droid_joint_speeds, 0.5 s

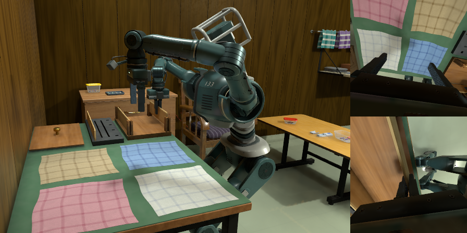R joints 137 67 -121 143 -70 84 -21, 269 -232 82, 0 0 -100, -100 -3 0, 5. L joints 137 38 -120 81 -56 98 -145, 483 251 242, 0 0 -100, 0 -100 0, 110. Torso joints 246. Base. Camera 684 1186 458, -33 -91 -26, -94 33 2

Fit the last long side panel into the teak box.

[0.00, 0.00, 0.01, 0.00, 0.01, 0.01, 0.00, 1.00, 0.00, 0.00, 0.00, -0.01, 0.00, 0.01, 0.00, 0.00, -0.022, 0.000, 0.000, 0.000]
